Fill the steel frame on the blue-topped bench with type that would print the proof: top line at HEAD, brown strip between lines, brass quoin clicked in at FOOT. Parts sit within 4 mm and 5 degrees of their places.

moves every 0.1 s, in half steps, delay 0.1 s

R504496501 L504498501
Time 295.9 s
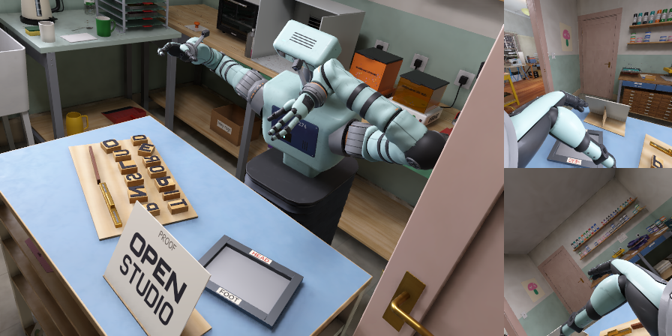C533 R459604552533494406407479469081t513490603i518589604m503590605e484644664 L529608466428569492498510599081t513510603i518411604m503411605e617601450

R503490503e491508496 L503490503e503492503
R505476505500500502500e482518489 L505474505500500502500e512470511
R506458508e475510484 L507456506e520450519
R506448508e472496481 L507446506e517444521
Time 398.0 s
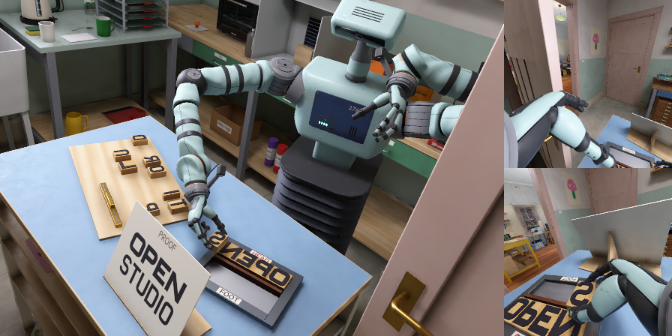C533 R509673428572556459451500413030t513510604i514567606m505538553e475620530 L576588444431569476476510597081t513510603i518411604m503411605e671576458

R573498432500500500500
R571498431
R570500433498500500500
R562506441
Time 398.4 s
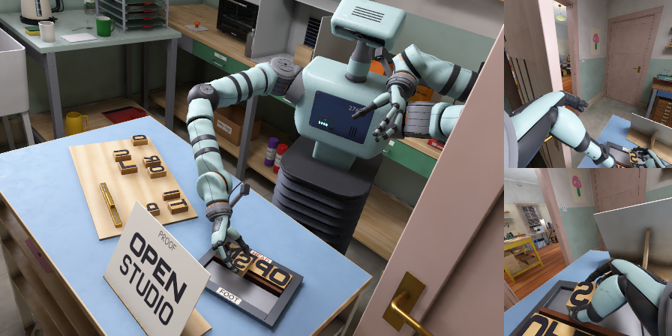C533 R526673412573556461452500412030t513510604i514567606m505538553e489622514 L577588444431569476476510597081t513510603i518411604m503411605e671576458

R551510453
R532512471
R514512487t502515498i500485497
R503508497
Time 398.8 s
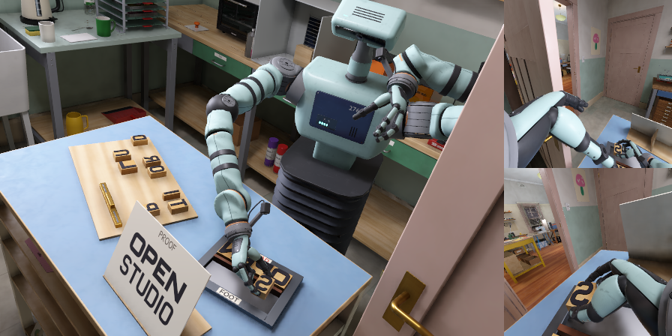C533 R535676402573556460452500412030t513510604i514567606m505538553e500623506 L577588443431569476476510597081t513510603i518411604m503411605e671576458

R501504502
R501500504
hold
hold
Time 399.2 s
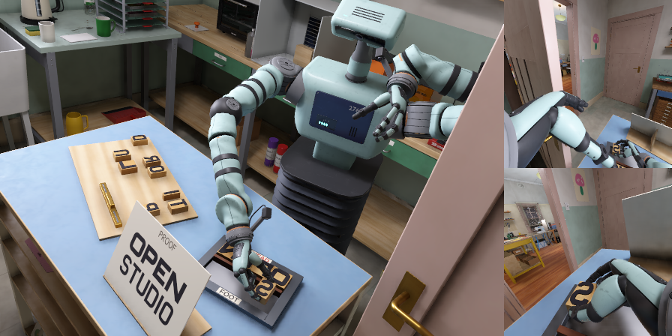C533 R536677402572556460452500412030t514510604i512567605m505538553e501624506 L577588444431569476476510597081t513510603i518411604m503411605e671576458

hold
hold
R508506502500498500500t500515498i502486498
R515516500
R513520499
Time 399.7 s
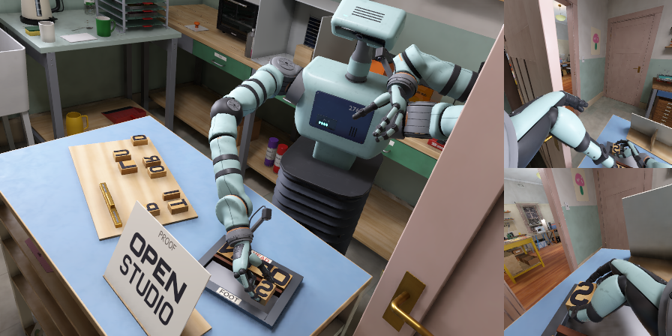C533 R537679401573556461453500412030t514510604i512567605m505538553e503624504 L577588444431569476476510597081t513510603i518411604m503411605e671576458

R508524500
R506518501
R507508504t500511499i501489499
R505502503t500504500i500496500
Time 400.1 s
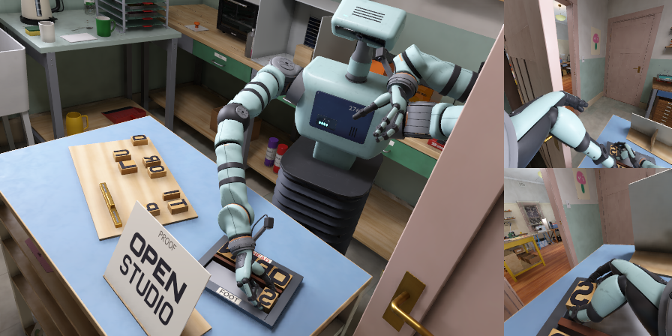C533 R538684400573556461453500412030t513510604i512567605m505538553e507627503 L577588443431569476476510597081t513510603i518411604m503411605e671576458

R503502505t500499500i500501500
Rt500499500
Rt500499500i499502500
Rt500498500i499503500
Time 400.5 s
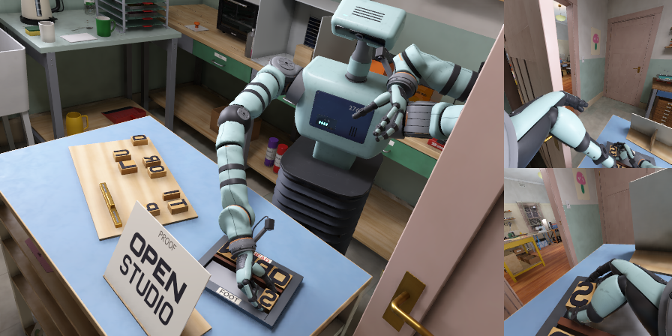C533 R539684400573556460452500412033t513507604i513567605m505538553e507627503 L577588444431569476476510597081t513510603i518411604m503411605e671576458

Rt500496500i499507500m500500501
R502500507502498500500i499508500m500499505
Rt500498500i499509500m500498506
Rt500501500m500499506
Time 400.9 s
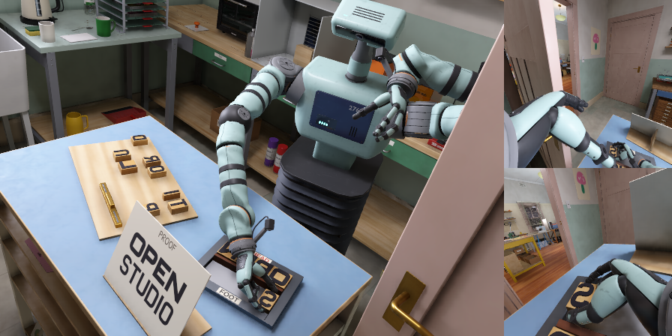C533 R539684400573556461453500412038t513504605i513572605m505537556e508626502 L577588444431569476476510597081t513510603i518411604m503411605e671576458

Ri499505500m500500505
R500498506t499501500i498504499
R500484506
R498470508500502500500m500500501
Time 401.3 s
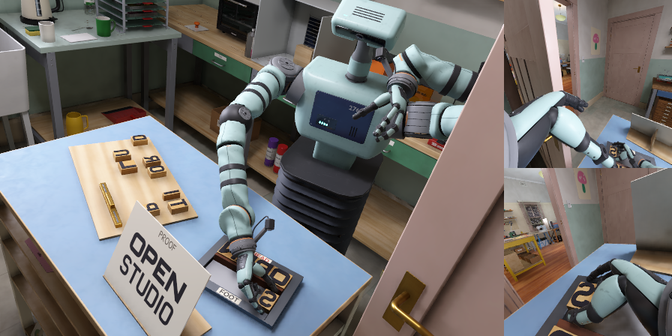C533 R539684400573556461453500412039t513505604i513576605m505536561e507626502 L577588444431569476476510597081t513510603i518411604m503411605e671576458

R490460524502504500500i500498500
R475452543503506503500t500499500
R455456563502510507500
R439468578504512509500
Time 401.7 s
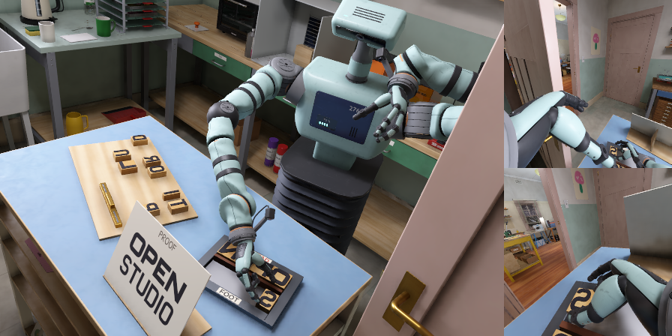C533 R535676406570559459449501414039t512505604i512576605m505536562e491632514 L577588443431569476476510597081t513510603i518411604m503411605e671576458

R437480581506514510500
R438488582506514508500
R439492580506514508500e445490571
R439496580505514505500e452484570
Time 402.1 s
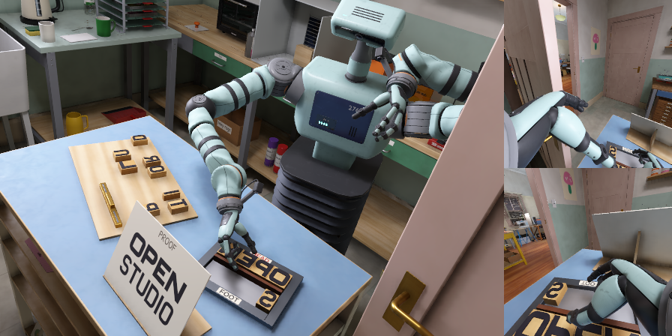C533 R520672423560565454440500420039t512504605i512575605m505536562e477633531 L577588444431569476476510597081t513510603i518411604m503411605e671576458

R438496582505514503500e457486574
R438494582503514503500e462486577
R438496582502514500500
R437498581500514498500
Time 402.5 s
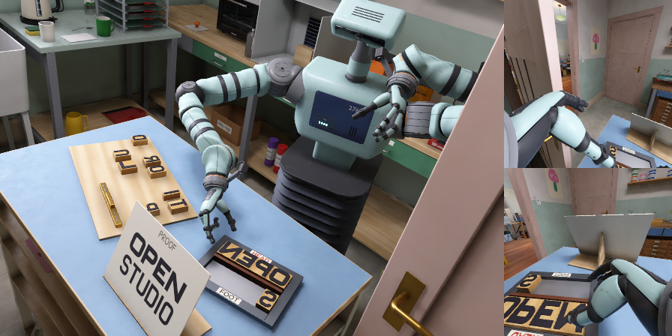C533 R505671440552568449431499428039t512504605i512575605m505536562e468630549 L576588444431569476476510597081t513510603i518411604m503411605e671576458

R437498581499514498500
R437500581497514495500
R437500581495514495500
R437500581493514494500e495476585
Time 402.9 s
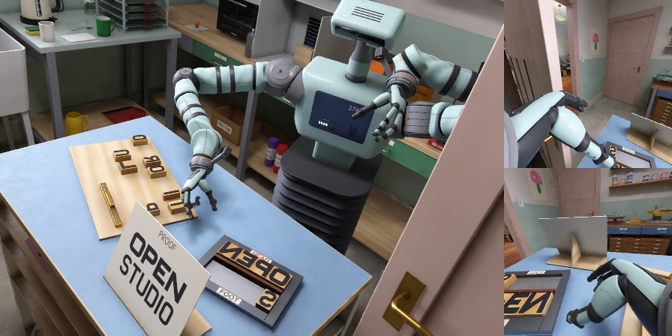C533 R491671457548566442423499436039t512504605i512575605m505536562e464627569 L576588444431569476476510597081t513510603i518411604m503411605e671576458

R437502579492514492500e500474582
R439504578492514492500
R448508569493514494500
R457512557495512497500
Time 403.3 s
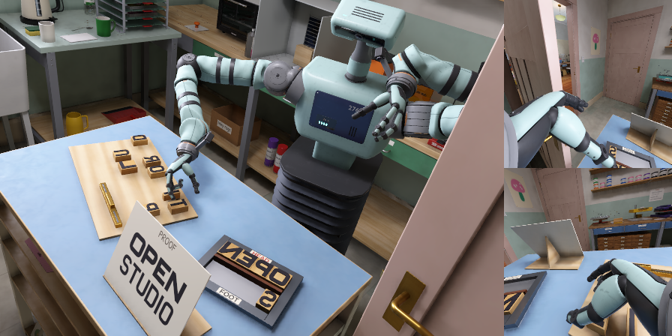C533 R477672475544560433417500445039t512504604i512575605m505536562e465622587 L576588444431569476476510597081t513510603i518411604m503411605e671576458

R475516535496506499500
R490518516498502500500e506526518
R496512507498502500500e504526507
R499506504e503516505
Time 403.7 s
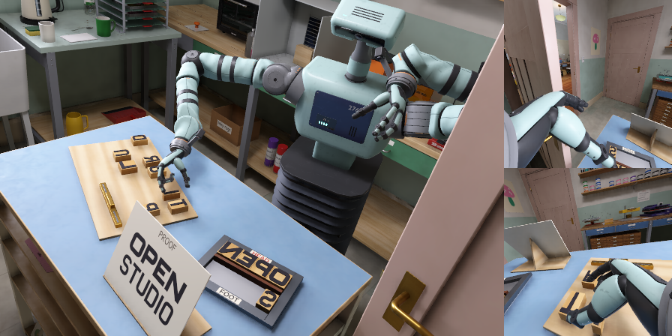C533 R471676481542558430414500449039t512504604i512575605m505536562e467625592 L576588444431569476476510597081t513510603i518411604m503411605e671576458

Re501510502
hold
hold
hold
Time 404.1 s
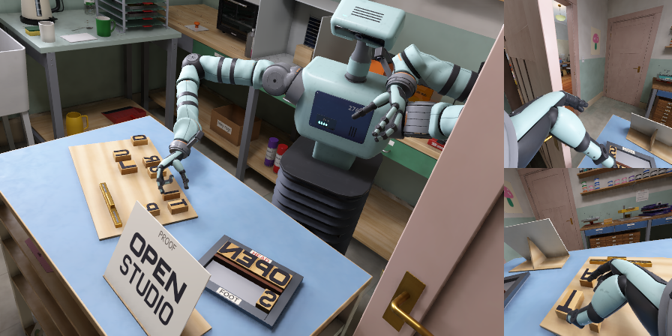C533 R471677481542558430414500449039t512504604i512575605m505536562e467626593 L576588444431569476476510597081t513510603i518411604m503411605e671576458

R509504488
R518512476
R519516472
R519520472t500502500i500496500
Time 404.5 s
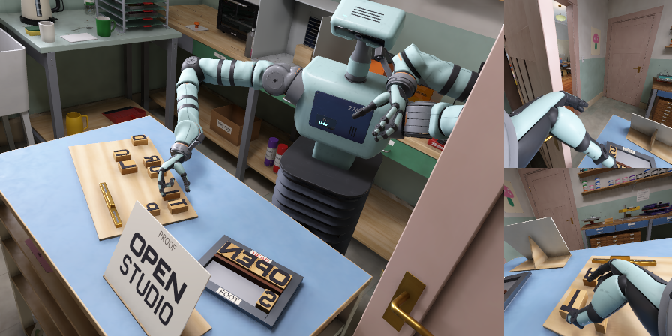C533 R473679478542557430414500449039t512504604i512575605m505536562e467632589 L576588444431569476476510597081t513510603i518411604m503411605e671576458

R515522483500502500500t500504500i500494500
R507522496i500494500
R502512500t500504500i500494500
Rt500503500i500494500
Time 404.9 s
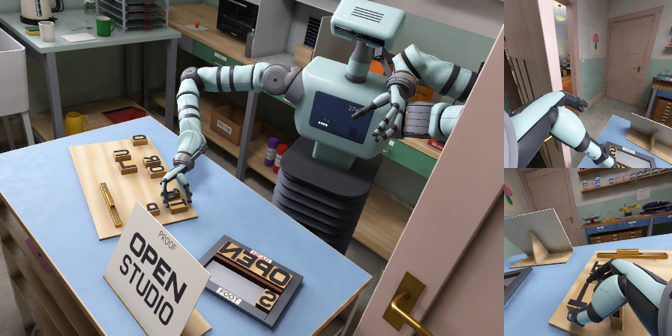C533 R475684474541557429414500449033t512507605i512570605m505536562e468638587 L576588444431569476476510597081t513510603i518411604m503411605e671576458

Rt500499500i500498500
Rt500504500i501495500
Rt500510499i501491499m500500498
Rt501515499i502487499m500500497
R501494502
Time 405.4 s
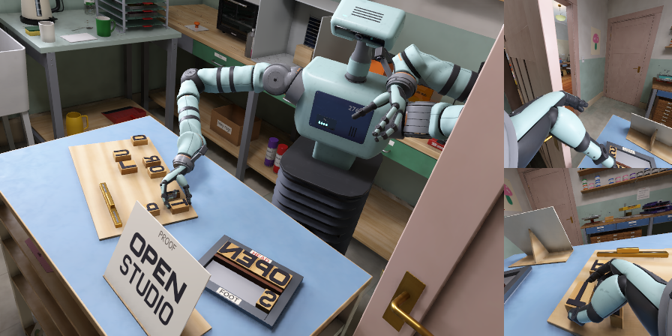C533 R475684474541557429414500450030t513508604i513567605m505536561e468638587 L576588444431569476476510597081t513510603i518411604m503411605e671576458

R501480502t501515498i501485498m500500497
R504464499m500500497
R514448487
R526442471500498500500m500500497
